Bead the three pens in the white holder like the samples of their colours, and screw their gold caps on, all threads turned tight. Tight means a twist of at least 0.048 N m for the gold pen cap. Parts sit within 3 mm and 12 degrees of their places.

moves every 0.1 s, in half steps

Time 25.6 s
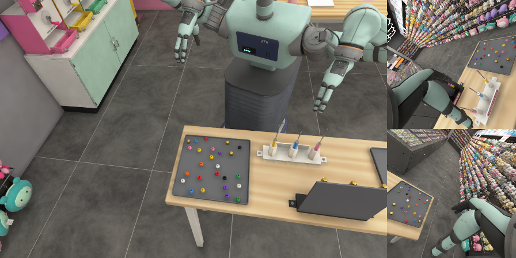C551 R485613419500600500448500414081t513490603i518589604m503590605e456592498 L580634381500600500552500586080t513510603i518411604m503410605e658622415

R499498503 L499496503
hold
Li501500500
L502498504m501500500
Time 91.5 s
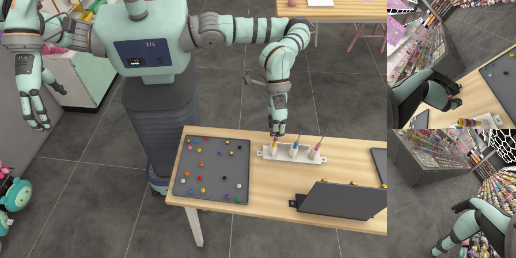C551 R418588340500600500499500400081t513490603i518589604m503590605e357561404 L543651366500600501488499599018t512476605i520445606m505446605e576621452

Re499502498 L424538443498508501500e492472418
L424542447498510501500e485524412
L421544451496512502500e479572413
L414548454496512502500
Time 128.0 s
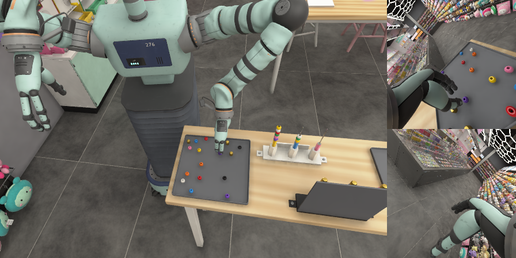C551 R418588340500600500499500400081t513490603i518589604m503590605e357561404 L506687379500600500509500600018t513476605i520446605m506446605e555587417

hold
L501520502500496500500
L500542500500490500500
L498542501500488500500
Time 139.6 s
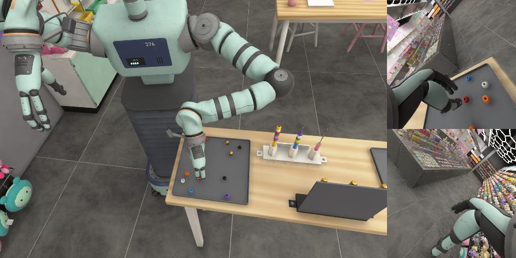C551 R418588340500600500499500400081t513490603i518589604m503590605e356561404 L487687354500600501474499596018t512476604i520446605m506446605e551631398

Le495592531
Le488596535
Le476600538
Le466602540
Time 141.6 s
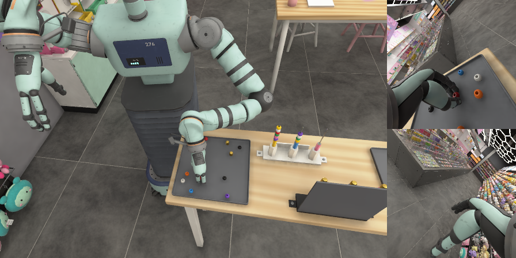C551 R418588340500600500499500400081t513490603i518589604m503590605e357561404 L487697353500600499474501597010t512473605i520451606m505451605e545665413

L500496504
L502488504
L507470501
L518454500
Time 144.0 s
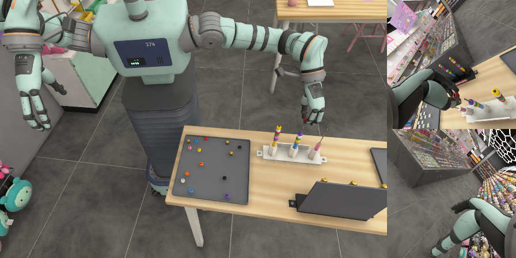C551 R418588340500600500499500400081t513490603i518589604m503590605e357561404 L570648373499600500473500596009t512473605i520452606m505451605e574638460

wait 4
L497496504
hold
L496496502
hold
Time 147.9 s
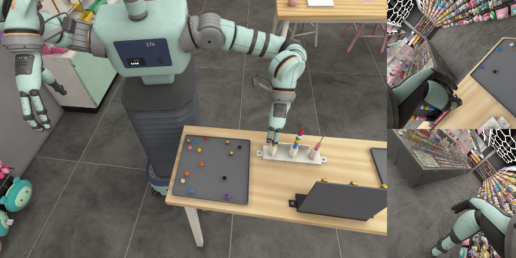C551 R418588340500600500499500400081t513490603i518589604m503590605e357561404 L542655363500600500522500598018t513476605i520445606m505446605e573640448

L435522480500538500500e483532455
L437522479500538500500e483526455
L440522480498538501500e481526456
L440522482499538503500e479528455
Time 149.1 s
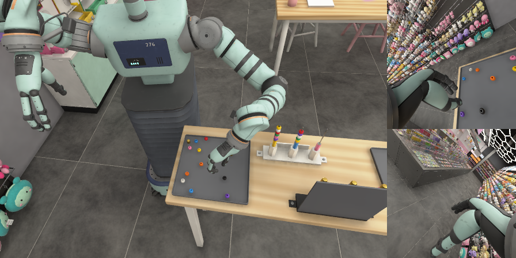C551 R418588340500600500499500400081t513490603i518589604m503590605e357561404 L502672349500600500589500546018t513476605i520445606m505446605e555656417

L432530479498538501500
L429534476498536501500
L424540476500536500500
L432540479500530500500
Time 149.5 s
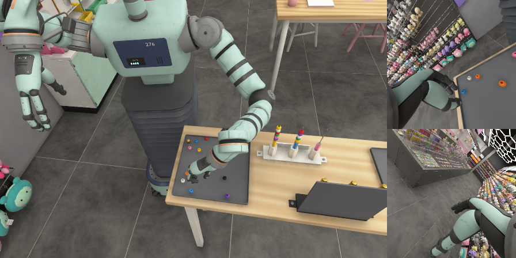C551 R418588340500600500499500400081t513490603i518589604m503590605e357561404 L486681344500600501598500518018t513476605i520445606m505446605e542660406

L451536486498520501500
L472526493497510499500
hold
L499498503
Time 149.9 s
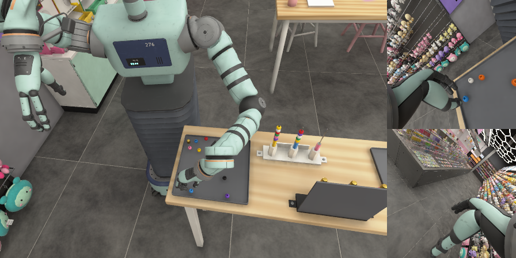C551 R418588340500600500499500400081t513490603i518589604m503590605e356561404 L479687341501600500600499509018t513476605i520445606m505446605e535662402

hold
hold
hold
hold
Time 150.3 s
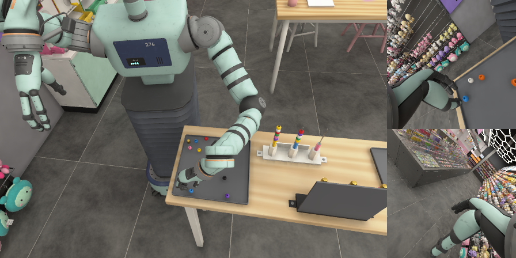C551 R418588340500600500499500400081t513490603i518589604m503590605e356561404 L479687341500600500600500509018t513476605i520445606m505446605e535662403

L501496502
hold
hold
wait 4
L499520503
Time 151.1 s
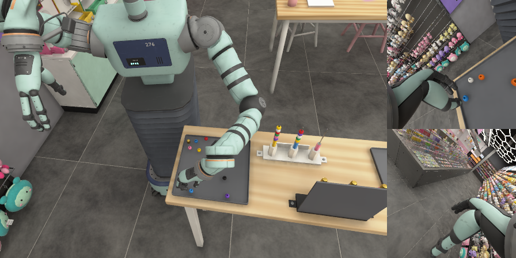C551 R418588340500600500499500400081t513490603i518589604m503590605e356561404 L480688341500600500600500509018t513476605i520445606m505446605e536662403

L497540504
L497542504e481526511
L497530504t500496500i500505500m501503500
L499520503t500494500i500507500m501505500
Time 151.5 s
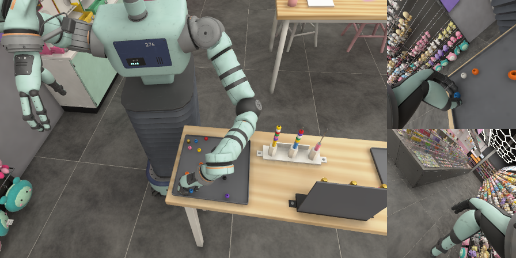C551 R418588340500600500499500400081t513490603i518589604m503590605e357561404 L479696342500600500600500509015t513474605i520447606m505447605e533667405

L498508501t500494500i500507500
L499502503t500494500i500508499m500505500
L501500502500500500500t500497499i500504499m500501499
hold
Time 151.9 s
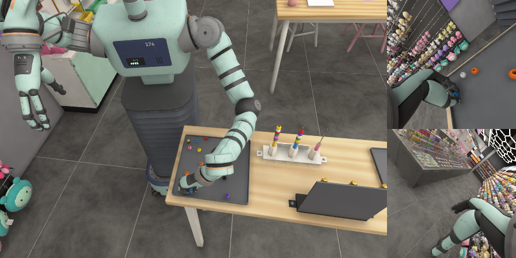C551 R418588341500600500499500400081t513490603i518589604m503590605e356561404 L479697342500600500600500509008t512472605i521452606m506450605e532667405

Li499501499
hold
L501496502t501497499i499502499
L504486503
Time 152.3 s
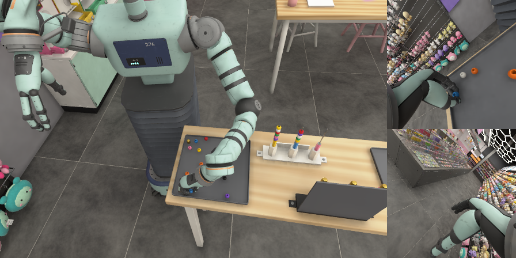C551 R418588340500600500499500400081t513490603i518589604m503590605e357561404 L479697342500600500600500509009t512472605i521451606m506449605e532667405

L509468505500498500500
L518452509500494500500
L539440517500482500500
L558434524500470500500
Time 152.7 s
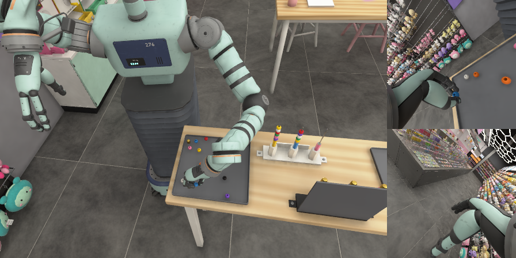C551 R418588340500600500499500400081t513490603i518589604m503590605e357561404 L486686344500600500598500519009t512472605i521451606m506449605e539664407

L563440526500464500500e557480537
L565448525500462500500e552482540
L562452524501462502500e550480540
L558456524501464502500e545478539
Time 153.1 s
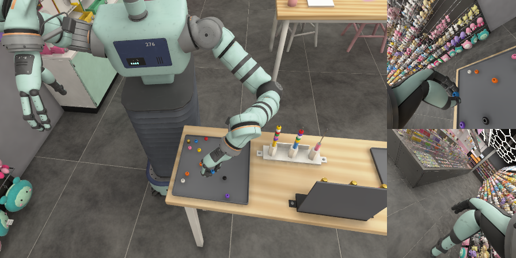C551 R418588340500600500499500400081t513490603i518589604m503590605e356561404 L498676348500600499590501543009t512472605i520451606m506449605e552659416

L555460523502464499500
L555464523502462499500
L554466521500462500500
L552464522500464500500
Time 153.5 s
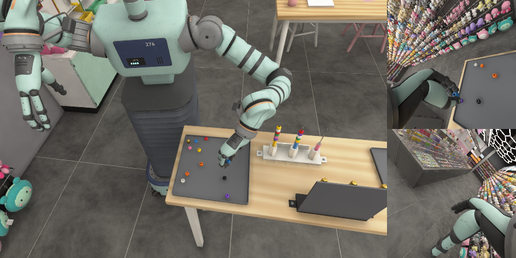C551 R418588340500600500499500400081t513490603i518589604m503590605e356561404 L512668353500600500572501569009t512472605i520451606m506449605e561653426

L552466522500464500500e529476537
L552466522500464500500e524478537
L552468522502464499500
L552468522501462497500
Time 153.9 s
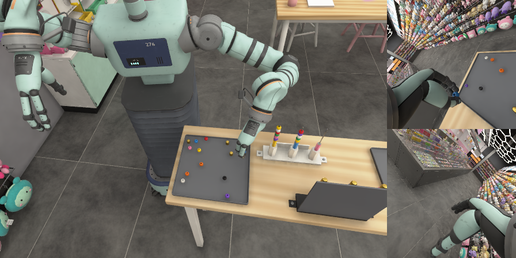C551 R418588340500600500499500400081t513490603i518589604m503590605e357561404 L525661358500600500550500587009t512472605i520451606m506449605e568647435

L554468521499462498500
L554468521500464500500
L555470523500464500500e514476535
L558470524500462500500e510482535
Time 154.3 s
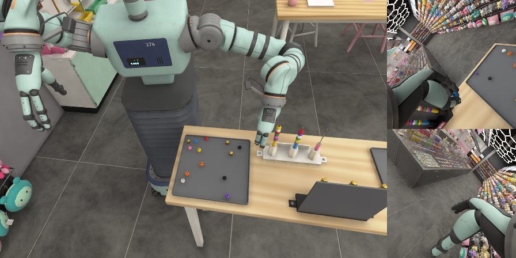C551 R418588340500600500499500400081t513490603i518589604m503590605e357561404 L537655362499600499523501597009t512472605i520451606m506449605e572641444

L560470525502462499500e510480535
L563472526502462499500
L566474528501462497500
L571474528499462498500
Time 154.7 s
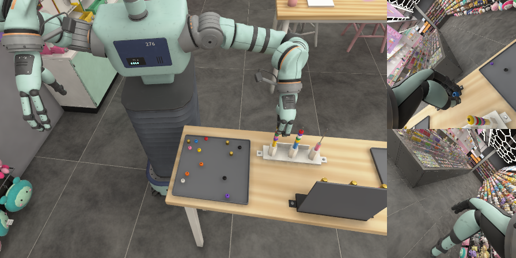C551 R418588340500600500499500400081t513490603i518589604m503590605e356561404 L550650366500600500498500600009t512472605i520451606m506449605e574636453

L578480529500464500500
L582486532502468499500e499506531
L568496527501476497500e497514521
L550502521501486497500e496516515
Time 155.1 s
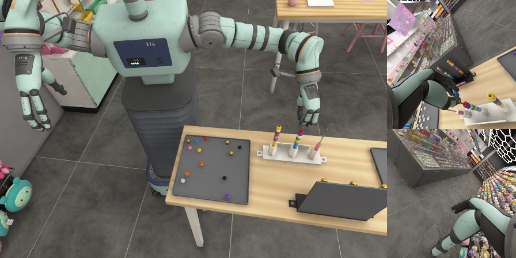C551 R418588340500600500499500400081t513490603i518589604m503590605e357561404 L568647373500600499473500596009t512472605i520451606m506449605e574637459

L526502512
hold
hold
hold
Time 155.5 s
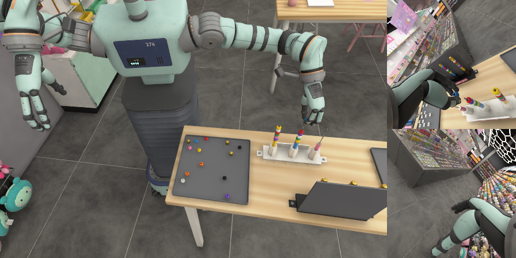C551 R418588340500600500499500400081t513490603i518589604m503590605e357561404 L570648374500600500472500596009t512472605i520451606m506449605e574639461

hold
hold
L496496502
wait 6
L496510502
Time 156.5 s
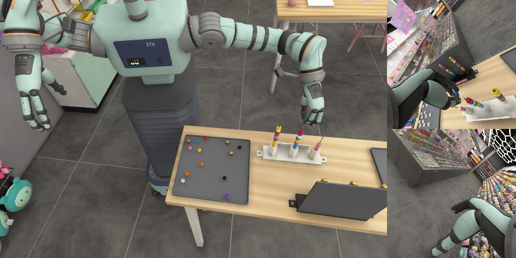C551 R418588340500600500499500400081t513490603i518589604m503590605e357561404 L570648373500600500472500596009t512472605i520451606m506449605e574638461

L496524502
L496526502
L499518503
L499514503
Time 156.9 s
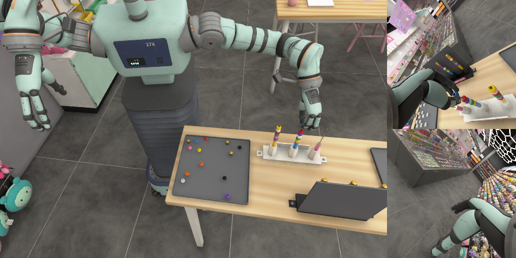C551 R418588340500600500499500400081t513490603i518589604m503590605e357561404 L570653373500600500472500596009t512472605i520451606m506449605e573642462

L496512502
L496512502
L497512504t501498499
L499508503t500499500i500501500
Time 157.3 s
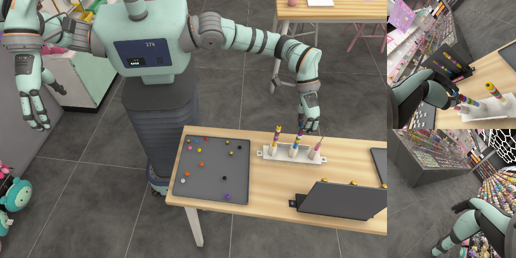C551 R418588340500600500499500400081t513490603i518589604m503590605e357561404 L570657373500600500472500596009t512472605i520451606m506449605e572645462

L499502503t500501500i500499500m500499500
Lt500501500i500498500m500498500
Lt500502500i500498500m500497500
Lt500503500i500497500m500497500
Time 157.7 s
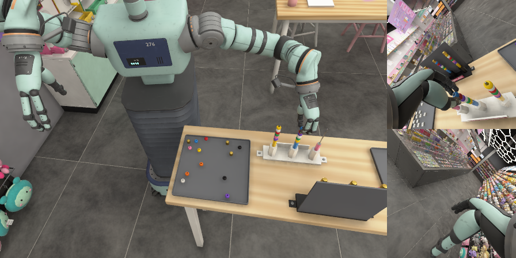C551 R418588340500600500499500400081t513490603i518589604m503590605e357561404 L570658374500600500472500596011t512473605i521450606m506448605e572645462

Li500495500m500497500
Lt501502500m500499500
L496494502
L490474498i499499500
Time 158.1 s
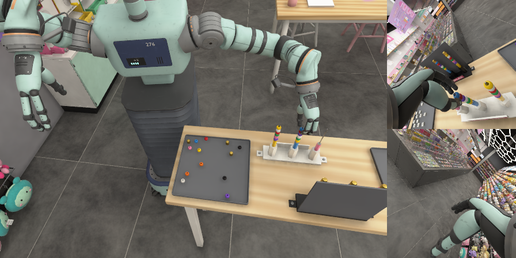C551 R418588340500600500499500400081t513490603i518589604m503590605e357561404 L570658373500600500472500596018t512476605i521445606m506446605e572645462

L478454491
L451452477500504500500e515456466
L424462465500508500500e514454454
L408478460500510500500e510452447
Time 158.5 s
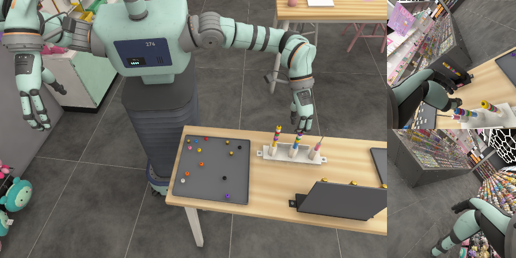C551 R418588340500600500499500400081t513490603i518589604m503590605e356561404 L562650369500600500474500597018t513476605i520445606m506446605e575635455

L403496459499512503500
L401510463499514503500
L400522466498514501500e494478436
L401528469498514501500e490502432
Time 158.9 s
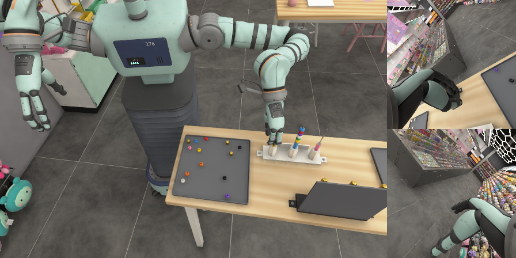C551 R418588340500600500499500400081t513490603i518589604m503590605e356561404 L539652360501600500484500599018t513476605i520445606m506446605e575627443

L399532473499516503500e483524426
L400538476499518503500e474544426
L399538479498518501500e465554426
L399540483498516501500e458562429
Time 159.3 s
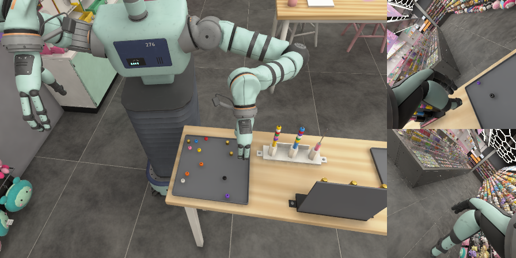C551 R418588340500600500499500400081t513490603i518589604m503590605e357561404 L518660354501600500496500600018t513476605i520445606m506446605e570634427

L399542488498516501500e450562433
L400544490498516501500e447560439
L403544491501514502500e443558445
L403544495501514502500
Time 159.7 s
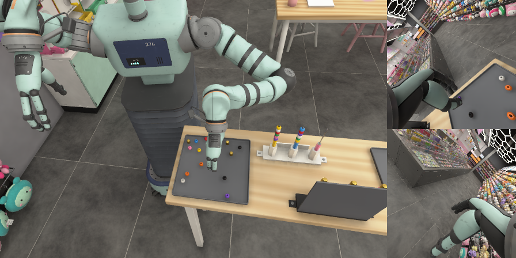C551 R418588340500600500499500400081t513490603i518589604m503590605e357561404 L499669352501600500506500600018t513476605i520445606m506446605e558646413

L404546499498512501500
L410548501498510501500
L418548504500510500500
L438544505500508500500
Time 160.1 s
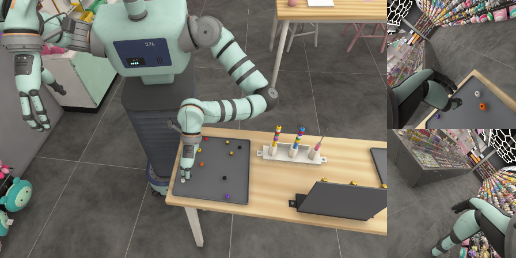C551 R418588340500600500499500400081t513490603i518589604m503590605e357561404 L476682351501600500515500599018t513476605i520445606m506446605e545657406

L462534505
L484518503499502503500
hold
hold
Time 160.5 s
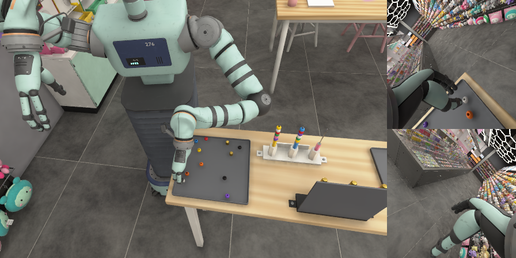C551 R418588340500600500499500400081t513490603i518589604m503590605e357561404 L471687351500600500517500598018t513476605i520445606m506446605e541661406

hold
L499496503
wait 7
L501498502
hold
hold
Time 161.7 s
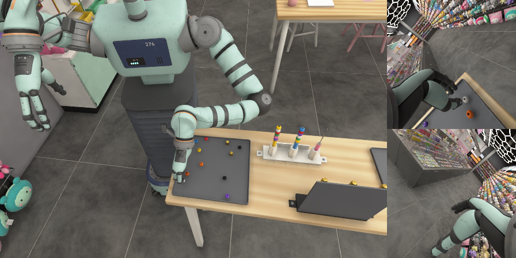C551 R418588340500600500499500400081t513490603i518589604m503590605e356561404 L472687351500600500517500598018t513476605i520445606m506446605e541661406

hold
L501508502500484500500
L501520502500470500500
L499526503499466498500
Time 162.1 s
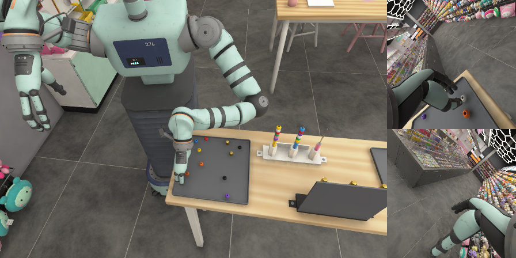C551 R418588340500600500499500400081t513490603i518589604m503590605e356561404 L472690351500600500503500600018t513476605i520445606m506446605e539663406

L499526503499468498500
L499524503500480500500
L499522503t500497500i500504500m500502501
L499516503t500495500i500507500m500504501
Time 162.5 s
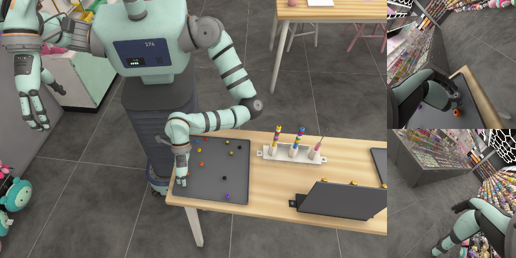C551 R418588340500600500499500400081t513490603i518589604m503590605e357561404 L472696351500600500491500600016t513475605i520446606m506446605e535667408

L499510503t500495500m500505500
Lt500495500i500507500m500506500
Lt500500499i500502500m500506500
Li500502499m500503500
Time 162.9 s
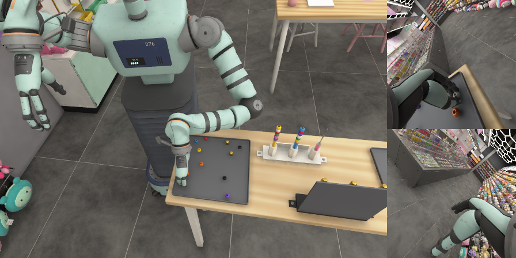C551 R418588340500600500499500400081t513490603i518589604m503590605e356561404 L472697351500600500491500600009t513473605i520450607m506452606e535668408

Lt500497499i500504498m499500499
hold
L500494504
L502486504
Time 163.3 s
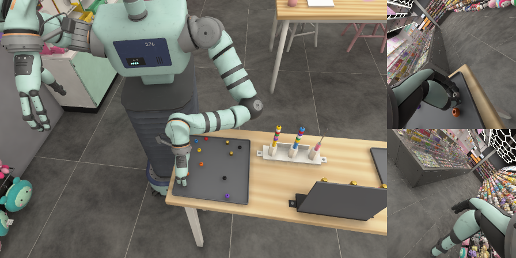C551 R418588340500600500499500400081t513490603i518589604m503590605e357561404 L472696352500600500491500600009t512473605i521451606m505451605e535668408

L510470502
L523456502
L548444504500498500500
L574438503500496500500
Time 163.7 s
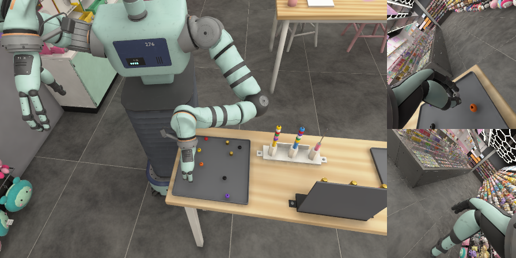C551 R418588340500600500499500400081t513490603i518589604m503590605e356561404 L480687352500600500490500599009t512473605i521451606m505451605e540664408

L588440505500494500500
L594444507500492500500
L596448510499492498500
L596452510501492497500
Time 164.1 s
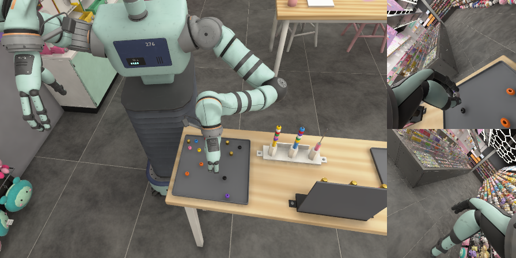C551 R418588340500600500499500400081t513490603i518589604m503590605e356561404 L501675353500600499485500599009t512473605i521451606m505451605e555654415

L596454512502492499500
L599454513500492500500
L599456513500492500500
L598456516499490498500e537458560
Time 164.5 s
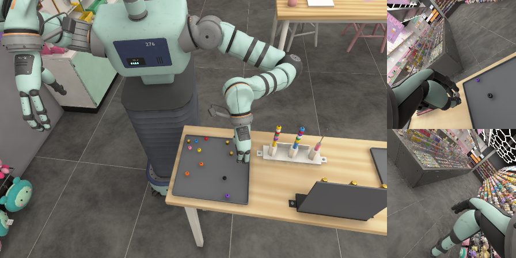C551 R418588340500600500499500400081t513490603i518589604m503590605e356561404 L520667355499600500480500598009t512473605i521451606m505451605e568642428

L597458518499490498500e532462562
L598460520501490497500e526464561
L599460522501490497500e518476558
L598462525500492500500e510492553
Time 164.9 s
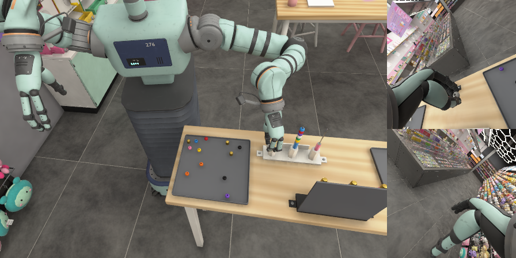C551 R418588340500600500499500400081t513490603i518589604m503590605e357561404 L545657359500600500472500596009t512473605i521451606m505451605e574635442

L599464526500492500500e505500548
L599466526501492497500e502504537
L600468528501492497500e499510531
L600472530501492497500e499512525
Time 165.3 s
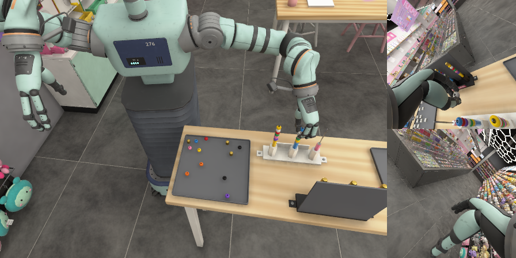C551 R418588340500600500499500400081t513490603i518589604m503590605e356561404 L567650364499600500467500594009t512473605i521451606m505451605e574636452

L598478533501492497500
L593484533
L573490528500496500500
L550496521
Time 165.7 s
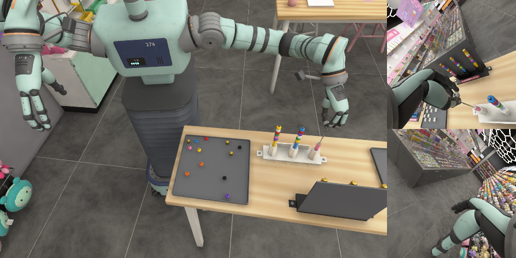C551 R418588340500600500499500400081t513490603i518589604m503590605e356561404 L585647370499600499464500593009t512473605i521451606m505451605e574638457

L526500512501498497500
hold
hold
hold
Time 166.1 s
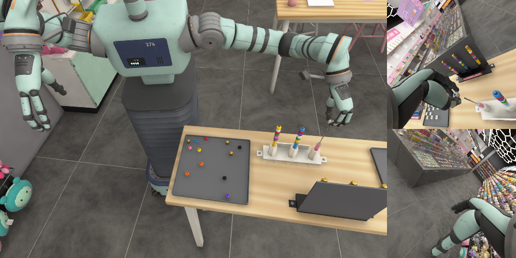C551 R418588340500600500499500400081t513490603i518589604m503590605e356561404 L588648371500600500463500593009t512473605i521451606m505451605e574639457

hold
hold
hold
L496494502
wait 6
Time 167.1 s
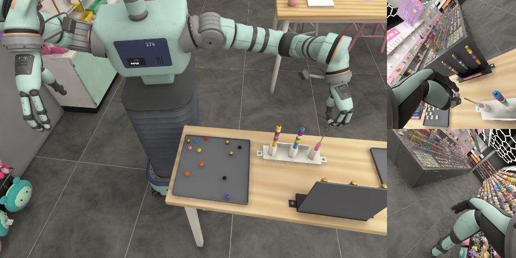C551 R418588340500600500499500400081t513490603i518589604m503590605e356561404 L587648371500600500463500593009t512473605i521451606m505451605e574639457

L498514501
L498528501
L498526501e492524497
L498518501e494520496
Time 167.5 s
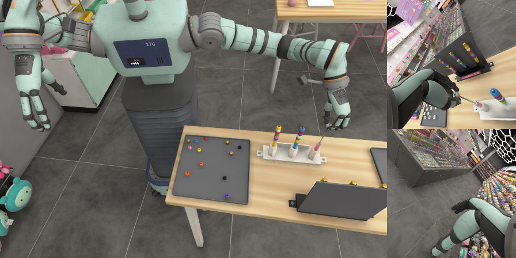C551 R418588340500600500499500400081t513490603i518589604m503590605e356561404 L588653371500600500463500593009t512473605i521451606m505451605e573642458

L498514501e496514500
L499514503e496512500
L497524504e493518499
L496536502e489528501
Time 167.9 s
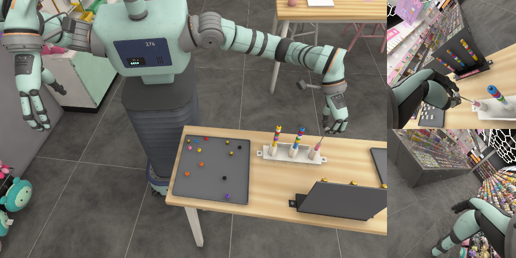C551 R418588340500600500499500400081t513490603i518589604m503590605e356561404 L588656370500600500463500593009t512473605i521451606m505451605e572646458

L498540501e487530502
L499538503e487528502
L497534504
L497532504
